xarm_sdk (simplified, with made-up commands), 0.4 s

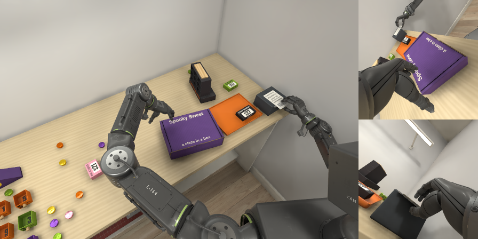R 686 -275 78, 77 45 -45, 39 22 89, 23, tips 13 22 104, 18 57 105, 4 57 105, -11 58 102, -24 59 92. L 584 345 143, 3 16 -99, -23 96 14, 81, tips 12 11 103, 18 -89 104, 3 -90 105, -11 -90 102, -23 -85 87. Base. Camera 16 292 865, 62 -3 -79, -7 -100 -2
right.set_servo_cartesian([685.6, -275.2, 78.4, 116.9, -0.1, 119.9])
right.set_gripper_position(239)
right.move_thumb(12.7, 21.7, 104.4)
right.move_index(17.6, 56.9, 105.2)
right.move_middle(3.6, 57.0, 105.1)
right.move_ring(-10.6, 57.8, 102.4)
right.move_little(-23.5, 59.4, 91.6)
left.set_servo_cartesian([583.7, 344.8, 142.7, 171.7, 4.0, -166.9])
left.set_gripper_position(850)
left.move_thumb(12.5, 10.7, 103.1)
left.move_index(17.9, -89.2, 104.2)
left.move_middle(3.0, -89.9, 105.3)
left.move_ring(-10.7, -90.0, 102.0)
left.move_little(-22.8, -85.4, 87.1)
base.move(0.0, 0.0, 0.0)

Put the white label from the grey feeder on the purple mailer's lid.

right.set_servo_cartesian([686.8, -274.4, 78.3, 117.1, 0.0, 119.8])
right.set_gripper_position(138)
right.move_thumb(12.7, 26.7, 104.4)
right.move_index(17.7, 51.9, 105.2)
right.move_middle(3.7, 52.0, 105.1)
right.move_ring(-10.6, 51.4, 102.5)
right.move_little(-23.5, 54.1, 91.6)
left.set_servo_cartesian([583.5, 344.5, 142.9, 171.7, 4.0, -166.9])
left.move_thumb(11.8, 10.6, 102.7)
left.move_index(18.3, -89.2, 104.2)
left.move_ring(-10.7, -90.4, 102.5)
left.move_little(-23.4, -87.7, 85.6)
